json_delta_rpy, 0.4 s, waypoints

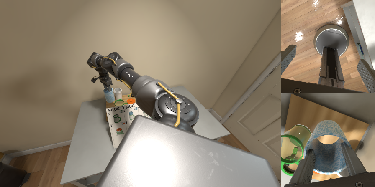R 602 -587 228, 0 0 -100, 94 -33 0, 47. L 363 137 535, 0 0 -100, 0 -100 0, 110. Base. Head -67 40. Camera 85 -77 763, 30 -70 -65, -92 -39 0

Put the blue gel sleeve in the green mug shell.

{"right": {"position": {"x": -52.1, "y": 10.3, "z": 55.3}, "rotation": {"roll": 0.1, "pitch": 0.1, "yaw": -50.4}, "grip": 0.46}, "left": {"position": {"x": -1.0, "y": -1.0, "z": 0.3}, "rotation": {"roll": 0.0, "pitch": -0.1, "yaw": 0.0}}, "head": {"pan": 0.2, "tilt": 0.0}}
